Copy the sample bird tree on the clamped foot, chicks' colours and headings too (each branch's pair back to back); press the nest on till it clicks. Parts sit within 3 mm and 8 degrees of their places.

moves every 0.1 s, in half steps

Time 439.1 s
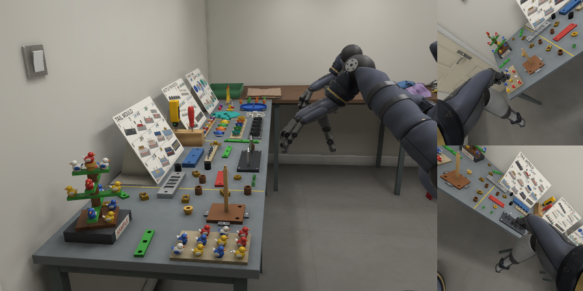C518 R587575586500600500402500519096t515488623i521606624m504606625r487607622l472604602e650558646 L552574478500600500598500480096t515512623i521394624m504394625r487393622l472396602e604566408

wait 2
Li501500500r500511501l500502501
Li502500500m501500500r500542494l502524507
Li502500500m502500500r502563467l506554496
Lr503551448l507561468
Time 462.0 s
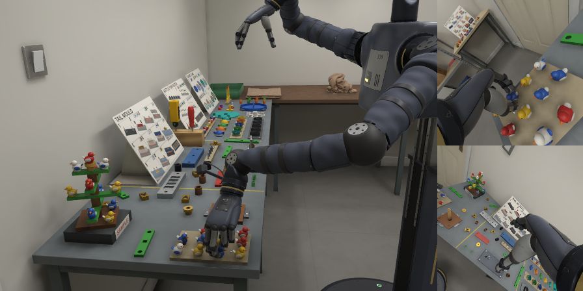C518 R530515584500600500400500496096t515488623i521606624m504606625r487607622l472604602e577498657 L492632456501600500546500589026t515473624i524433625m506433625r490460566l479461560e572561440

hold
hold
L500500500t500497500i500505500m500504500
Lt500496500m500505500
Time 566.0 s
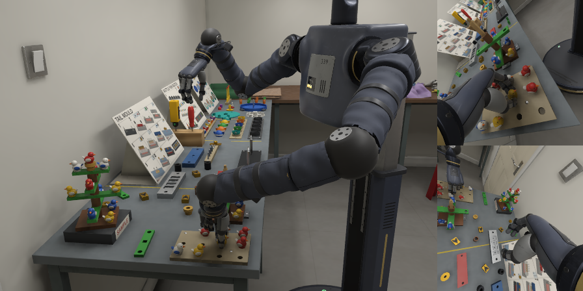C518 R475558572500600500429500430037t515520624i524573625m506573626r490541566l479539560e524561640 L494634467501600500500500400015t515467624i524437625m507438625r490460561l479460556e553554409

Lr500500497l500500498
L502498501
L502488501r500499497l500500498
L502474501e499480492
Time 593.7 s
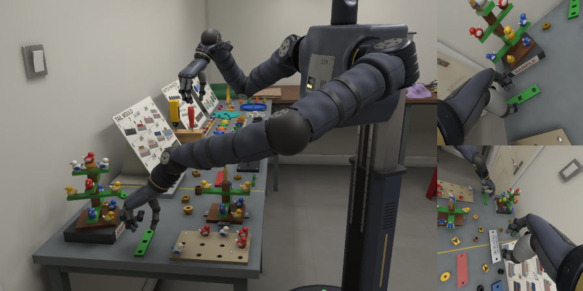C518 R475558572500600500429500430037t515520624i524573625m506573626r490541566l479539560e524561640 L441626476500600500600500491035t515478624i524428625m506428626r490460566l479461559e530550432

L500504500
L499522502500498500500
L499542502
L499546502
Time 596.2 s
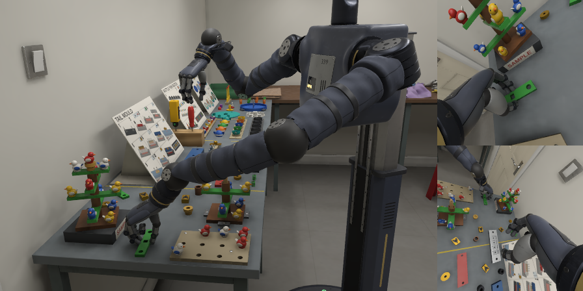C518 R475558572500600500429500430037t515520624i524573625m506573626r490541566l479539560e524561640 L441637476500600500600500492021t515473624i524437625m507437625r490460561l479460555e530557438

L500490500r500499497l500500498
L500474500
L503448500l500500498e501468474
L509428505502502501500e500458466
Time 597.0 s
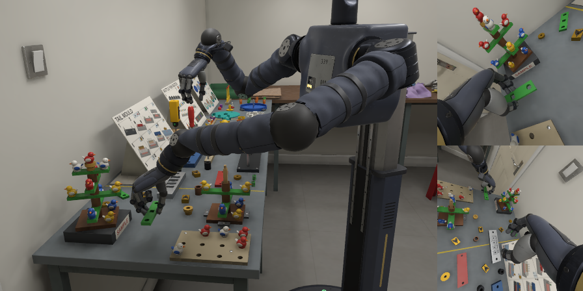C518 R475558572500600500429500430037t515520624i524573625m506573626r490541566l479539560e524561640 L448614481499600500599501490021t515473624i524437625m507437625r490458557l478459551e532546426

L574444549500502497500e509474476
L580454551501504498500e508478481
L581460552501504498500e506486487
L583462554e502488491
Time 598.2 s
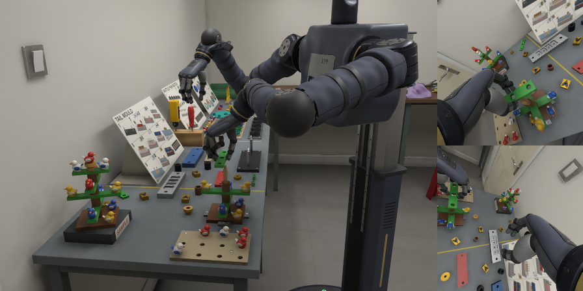C518 R475558572500600500429500430037t515520624i524573625m506573626r490541566l479539560e524561640 L497590513500600500599500484021t515473624i524437625m507437625r490458556l478458551e529540427

L512514507
hold
hold
hold
L500502500
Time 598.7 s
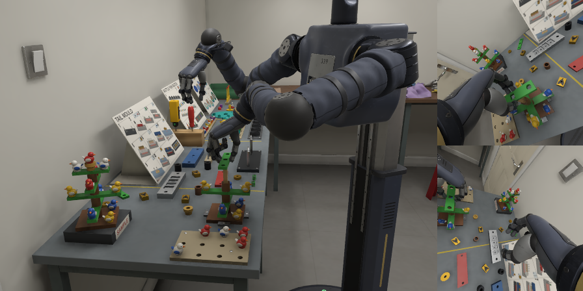C518 R475558572500600500429500430037t515520624i524573625m506573626r490541566l479539560e524561640 L499592514501600500599500484021t515473624i524437625m507437625r490458556l478458551e529541428

L500508500501500498500
L500518500
L500524500
L501526498e503510500
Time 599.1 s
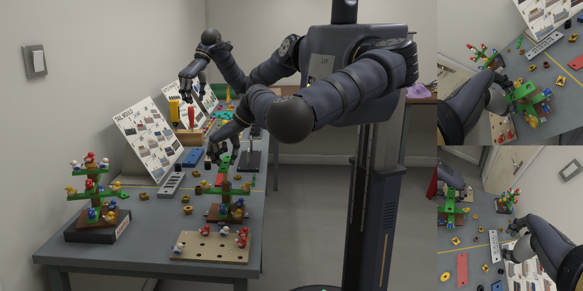C518 R475558572500600500429500430037t515520624i524573625m506573626r490541566l479539560e524561640 L498596514501600501599499484021t515473624i524437625m507437625r490458556l478458551e530543428

L500524500e502508501
L500526500e503512503
L502532501e504518501
L503538500e506520502
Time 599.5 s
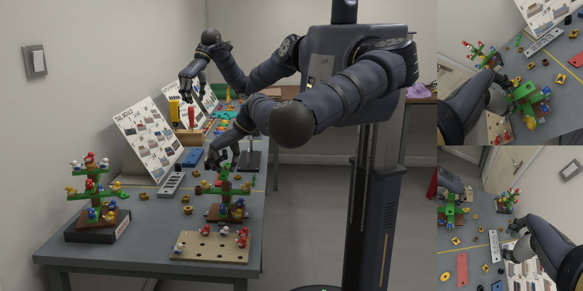C518 R475558572500600500429500430037t515520624i524573625m506573626r490541566l479539560e524561640 L498601514501600501599499484021t515473624i524437625m507437625r490458556l478458551e530546428

L503538500
L502530501
L502520501
L500510500
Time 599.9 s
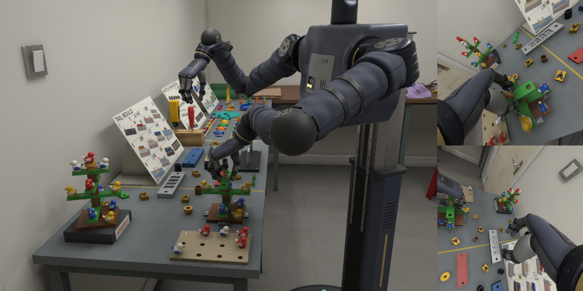C518 R475558572500600500429500430037t515520624i524573625m506573626r490541566l479539560e524561640 L498608514501600501599499484021t515473624i524437625m507437625r490458556l478458551e531549429

hold
hold
hold
Lt502488497i499506499m499506498
Lt501496499i500502499m500502499
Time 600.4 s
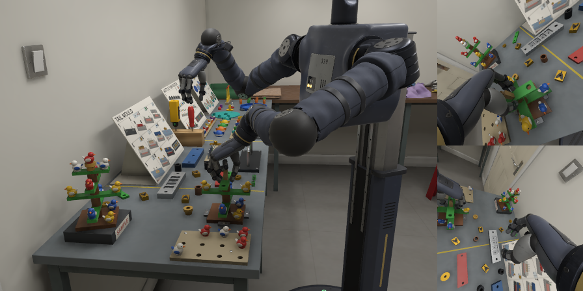C518 R475558572500600500429500430037t515520624i524573625m506573626r490541566l479539560e524561640 L498608514501600501599499484021t515473624i524437625m507437625r490458556l478458551e532550429

Lt500501500i500499500m500499500
Lt500502500i500498500m500498500
Lt500503500i500497500m500497500
Lt500504500i500496500m500496500
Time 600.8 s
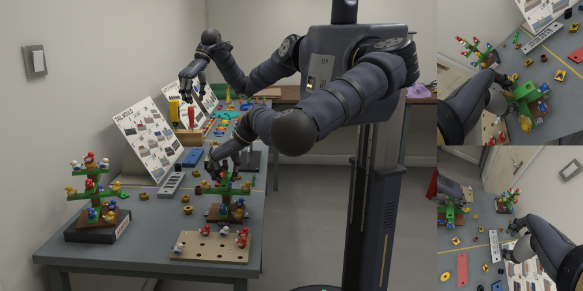C518 R475558572500600500429500430037t515520624i524573625m506573626r490541566l479539560e524561640 L499609514501600501599499484027t515476624i524434625m507434625r490458556l478458551e532550429

Lt500504500i500494500m500494500r500500503l500501502
Lt500502500r500501504l501502505
Lr500500505
Lr500501504l500501502
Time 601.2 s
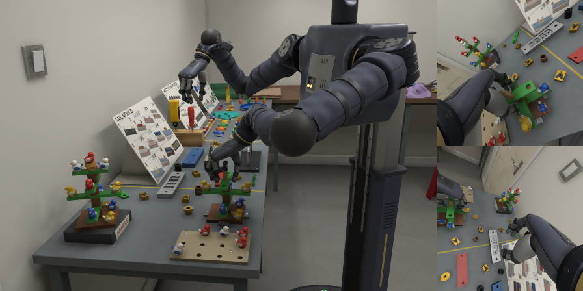C518 R475558572500600500429500430037t515520624i524573625m506573626r490541566l479539560e524561640 L498609514501600501599499484035t515479624i524429625m507429625r490458561l479460556e532550429

L500496500r500500503l500500502
L500482500
L502468504i500498500m500499500r500500502
L503466521500504500500r500500502l500500502
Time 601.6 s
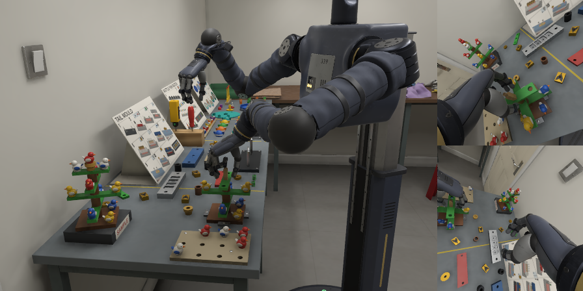C518 R475558572500600500429500430037t515520624i524573625m506573626r490541566l479539560e524561640 L499604515501600501599499484036t515479624i524428625m507428625r490459564l478460557e531548429

L507470545500510500500m500499500
L508484575499518502500r500501501e465492557
L507502594499522502500t500499500i500501500r500501501l501500501e463500576
L495512603500526500500m500501500e468506582
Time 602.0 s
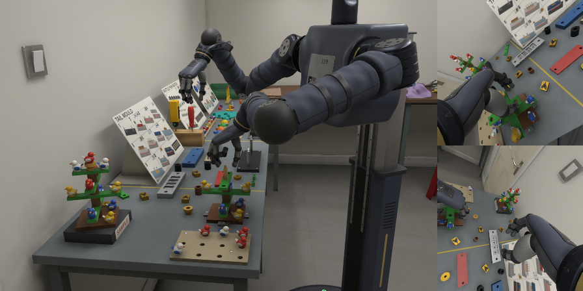C518 R475558572500600500429500430037t515520624i524573625m506573626r490541566l479539560e524561640 L500602531501600500596499470036t515478624i524427625m507427625r490460565l479461559e524547440

L478516599500526500500e474504578
L451516584500526500500r500500501e479498566
L428518568502528501500e490512552
L412524552502528501500e505540544
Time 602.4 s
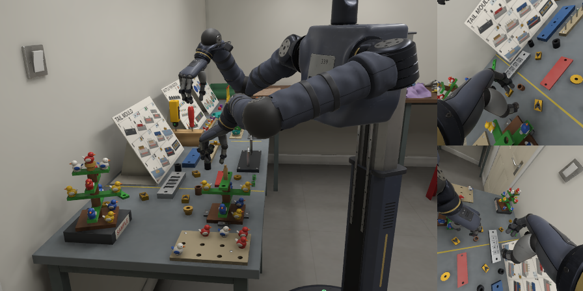C518 R475558572500600500429500430037t515520624i524573625m506573626r490541566l479539560e524561640 L488606549501600500587499452035t515478624i524428625m507428625r490460566l479461560e520548455

L413536539502526501500t500501500i500499500m500499500e515558541
L433558525500524503500e523566535
L459574515502520504500e525564529
L481568505503512503500
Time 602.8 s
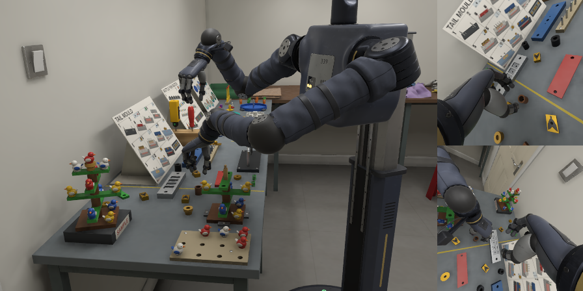C518 R475558572500600500429500430037t515520624i524573625m506573626r490541566l479539560e524561640 L476618554501600500579499438037t515479624i524427625m507427625r490460566l479461560e524560463

L493550499502506501500
L498528496
hold
hold
hold
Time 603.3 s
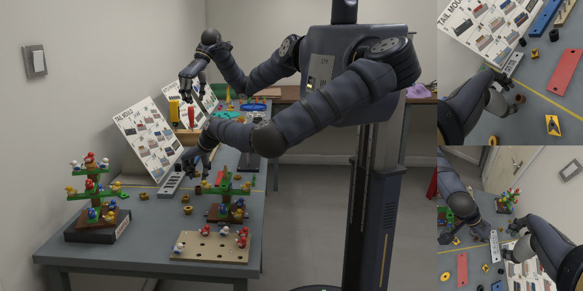C518 R475558572500600500429500430037t515520624i524573625m506573626r490541566l479539560e524561640 L475623554500600500578500437037t515479624i524427625m507427625r490460566l479461560e526564465

L500522500
L500542500e517528511
L500546500e524538512
L500538500e519530511
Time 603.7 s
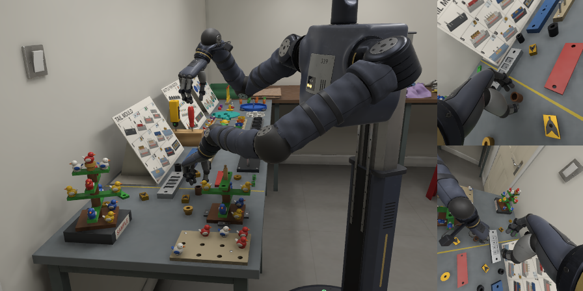C518 R475558572500600500429500430037t515520624i524573625m506573626r490541566l479539560e524561640 L475630554500600500578500437037t515479624i524427625m507427625r490460566l479461560e528569466

L500528500
L500518500
L500510500
hold
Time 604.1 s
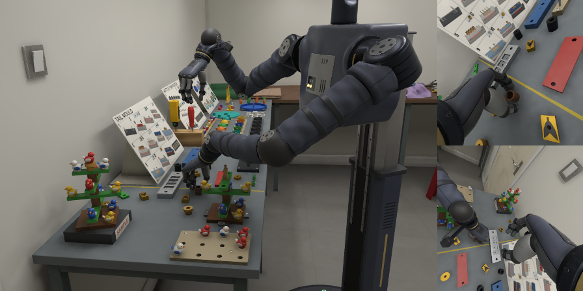C518 R475558572500600500429500430037t515520624i524573625m506573626r490541566l479539560e524561640 L475635554500600500578500437037t515479624i524427625m507427625r490460566l479461560e530571468

hold
Lt500496500i500504500m500504500
Lt500495500i500505500m500505500
Li500505500m500505500
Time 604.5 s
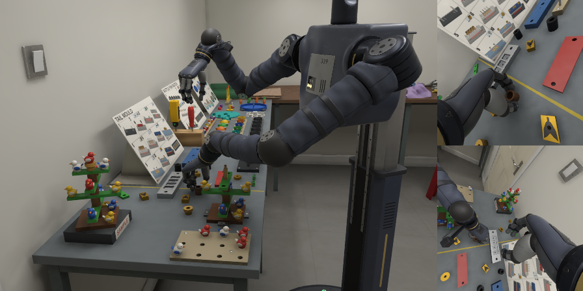C518 R475558572500600500429500430037t515520624i524573625m506573626r490541566l479539560e524561640 L475635554500600500578500437029t515475624i524431625m507431625r490460566l479461560e530571468

Lt500496500i500505500m500505500
Lt500496500i500505500m500505500
Lt500496500i500505500m500505500
Lt500496500i500505500m500505500
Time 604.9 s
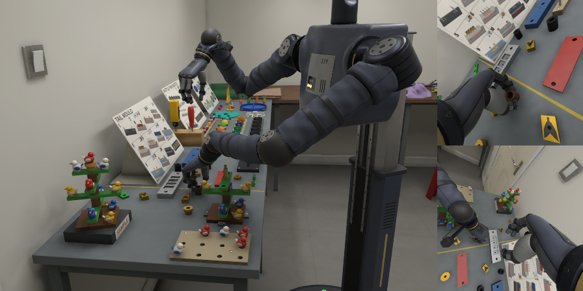C518 R475558572500600500429500430037t515520624i524573625m506573626r490541566l479539560e524561640 L475635554500600500578500437021t515472625i524436626m507436626r490460566l479461560e530571468

Lt500501500i500505500m499500500
Lt500498499i499501499m500502499
Lt501493498i499502499m500503498r500500499l500500499
Lt501489497i499502499m500505498r500500497l500500497
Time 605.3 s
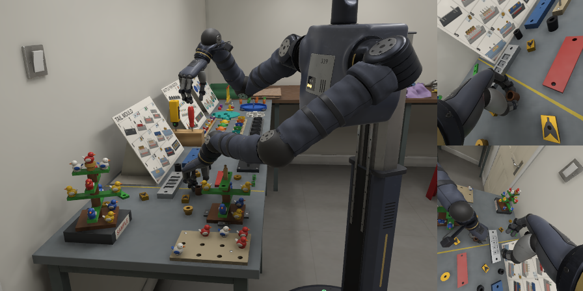C518 R475558572500600500429500430037t515520624i524573625m506573626r490541566l479539560e524561640 L475635554500600500578500437020t515472624i524438625m507437625r490460566l479461559e530571468

Lt501490498i499503499
Li499504499r500500497
Lr500500497l501499498
Ll501499498
Lr500500497l500499498
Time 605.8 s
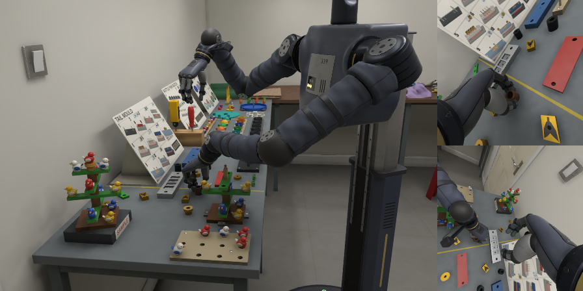C518 R475558572500600500429500430037t515520624i524573625m506573626r490541566l479539560e524561640 L475635554500600500578500437019t515471624i524437625m506437625r490460561l479460555e530571468

hold
L500498500500502500500t500492498r500500497l500500498
L500486500
L501468498500502500500r500499498l500499498
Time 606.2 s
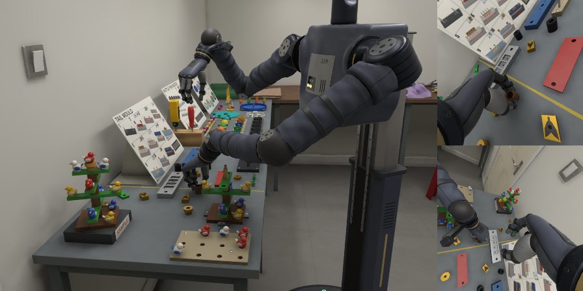C518 R475558572500600500429500430037t515520624i524573625m506573626r490541566l479539560e524561640 L475633554500600500577500436019t515471624i524438625m506437625r490460558l479459553e530571467

L503446497500508500500
L505428491500514500500
L512414476500518500500r499499499l500500499
L523412460501522498500e483454433
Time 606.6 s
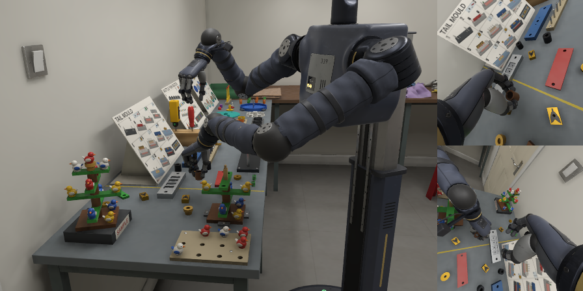C518 R475558572500600500429500430037t515520624i524573625m506573626r490541566l479539560e524561640 L477617550500600500570500428019t515471624i524438625m506437625r490458557l478458552e527565461

L533418444501524498500t501490498i500505499r500499499
L541426432501526498500t501489497m500506498r500499499
L544434425500526497500
L546440423498526499500t501489497i499505498
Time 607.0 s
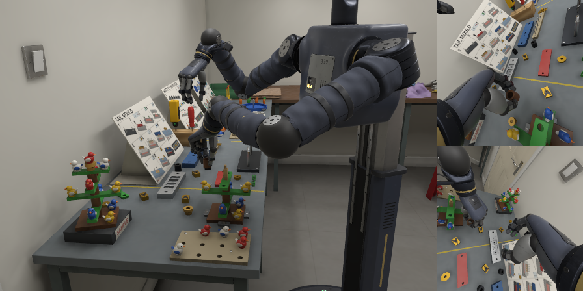C518 R475558572500600500429500430037t515520624i524573625m506573626r490541566l479539560e524561640 L486601536500600501555501417019t515471624i524438626m507437625r490458556l478459551e527556443

L547442422500526500500
L547446422501524498500
L547450422500522497500e536462423
L543460427500520497500e536462431
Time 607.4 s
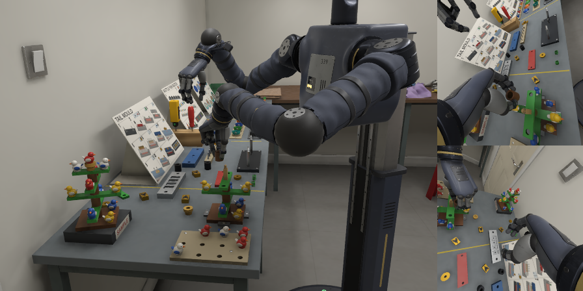C518 R475558572500600500429500430037t515520624i524573625m506573626r490541566l479539560e524561640 L496590520499600501540501408019t515471624i524438625m507437625r490458556l478459551e534548425

L531482448500514497500e531484453
L517504470e522500474
L507512488500502497500
hold
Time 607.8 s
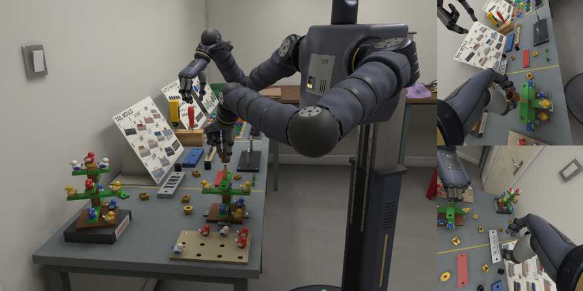C518 R475558572500600500429500430037t515520624i524573625m506573626r490541566l479539560e524561640 L499590514500600501536501407019t515471624i524438625m507437625r490458556l478459551e539546418

hold
hold
L503502497500500503500
L503506497499500504500
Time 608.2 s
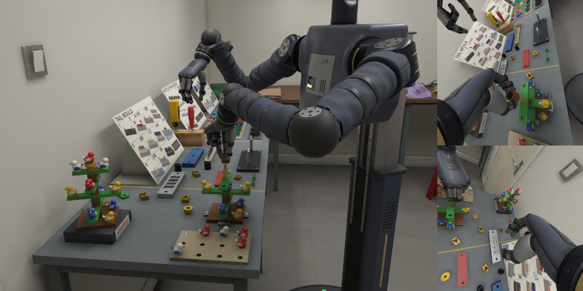C518 R475558572500600500429500430037t515520624i524573625m506573626r490541566l479539560e524561640 L499590514499600501536501407019t515471624i524438625m507437625r490458556l478459551e539547418

L501516498
L500522500
L500524500
L500522500
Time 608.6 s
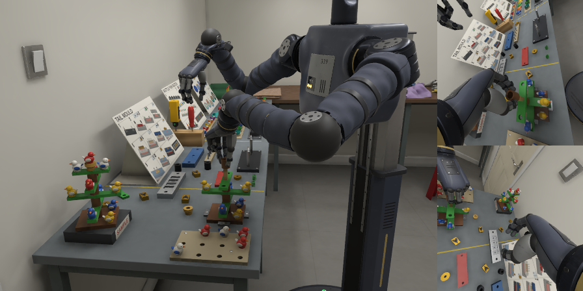C518 R475558572500600500429500430037t515520624i524573625m506573626r490541566l479539560e524561640 L499594513499600500536501407019t515471624i524438625m507437625r490458556l478459551e540549418

L500522500502500501500
L501524498
L501530498
L500532500
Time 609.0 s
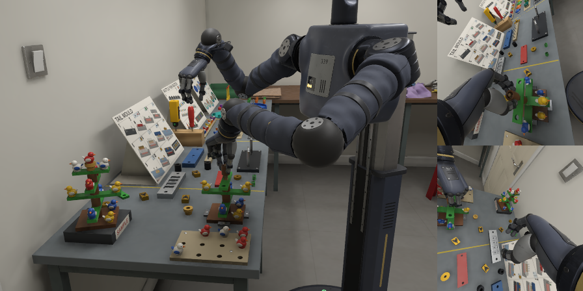C518 R475558572500600500429500430037t515520624i524573625m506573626r490541566l479539560e524561640 L499601513498600501536501407019t515471624i524438625m507437625r490458556l478459551e541552418

L500528500
L500518500
L502508501
hold
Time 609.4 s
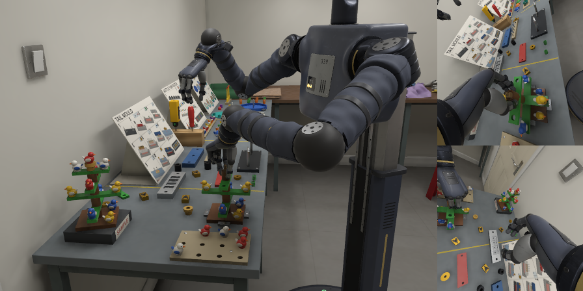C518 R475558572500600500429500430037t515520624i524573625m506573626r490541566l479539560e524561640 L499604514498600501536501407019t515471624i524438625m507437625r490458556l478459551e542554418

L501500498
hold
Lt502492498i499504499m499505498
Lt501497500i500501500m500502500
Lt500501500i500499500m500499500
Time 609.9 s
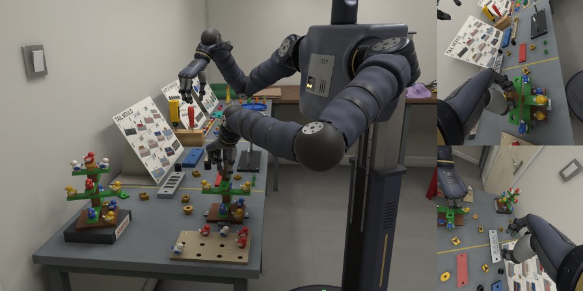C518 R475558572500600500429500430037t515520624i524573625m506573626r490541566l479539560e524561640 L499604513498600501536502407020t515471624i524437625m506436626r490458556l478459551e542554418

Lt500502500i500498500m501498500
Lt500503500i500497500m500497500
Lt500504500i500496500m500496500
Lt500506500i500492500m500492500r500500503l500501501
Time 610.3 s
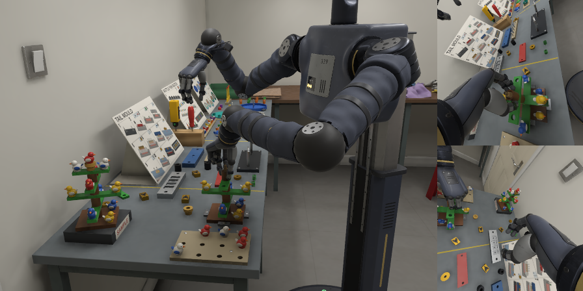C518 R475558572500600500429500430037t515520624i524573625m506573626r490541566l479539560e524561640 L499604513498600501536501407027t515475624i524433625m506432626r490458556l478459551e542554418

Lr500501504l501502505
Lm500496500r500502507l500501504
Lr500501504l500501503
L500498500r500499503l500500502
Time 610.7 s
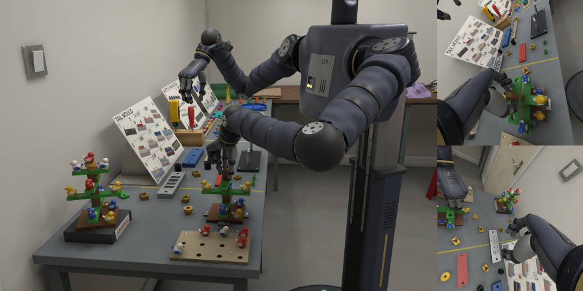C518 R475558572500600500429500430037t515520624i524573625m506573626r490541566l479539560e524561640 L499604513498600501536501407037t515479624i524427625m507427626r490459563l478460556e542554418

L500484500i499500500r500500502
L497470500t500495500i499504500m500505500r500501503l501500504
L480470493500502500500t501496500i499502500m500503499l501500503
L458480485500506500500t501495499i500502500m500503499r500500501l501500501
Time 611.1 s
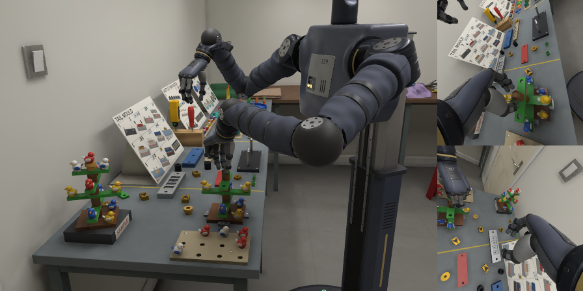C518 R475558572500600500429500430037t515520624i524573625m506573626r490541566l479539560e524561640 L496599512498600501535502406030t515475624i523430625m507430625r490460566l479461559e541552418

L432504475498510499500t500499499m500500499
L419528466498512499500t500502500i500498500m500498500l500501500
L423542452500512500500t500505501i500497500m500497501r500500501
L443550434500512500500t500505501l500500501
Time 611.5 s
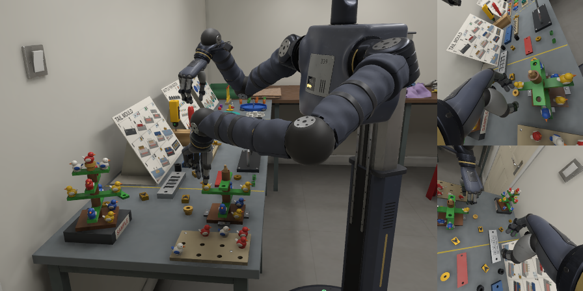C518 R475558572500600500429500430037t515520624i524573625m506573626r490541566l479539560e524561640 L481605504499600501527501404034t515477624i523428625m507428625r490460566l479461559e538552421

L476550420500512500500
L505548413500514500500m500499500e534510469
L518546413500512500500
L522548424498510499500t500495500i500504500m500505500
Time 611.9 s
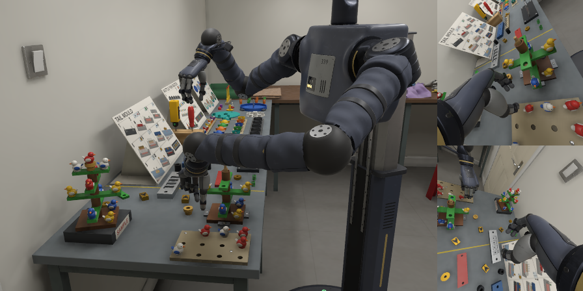C518 R475558572500600500429500430037t515520624i524573625m506573626r490541566l479539560e524561640 L481616486500600501518501402037t515479625i524427625m507427626r490459566l479461560e544555416

L516546453i500505500
L508538478500504500500i500505500
L502522494500502500500t500495499m500502499r500500499l500500499
Lt500500499i500501500l501500500
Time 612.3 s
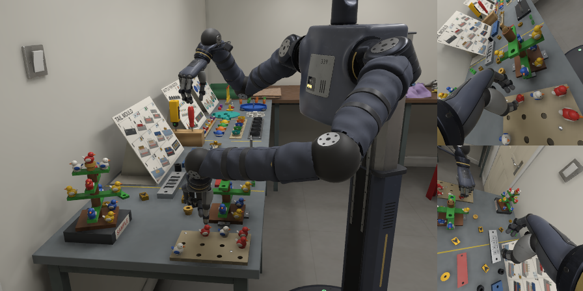C518 R475558572500600500429500430037t515520624i524573625m506573626r490541566l479539560e524561640 L483622481500600501515501401025t515473624i524433625m507433625r490459566l479461559e548558415

Lt499500500
Lt500501500
L500502500
L499522502
L499540502
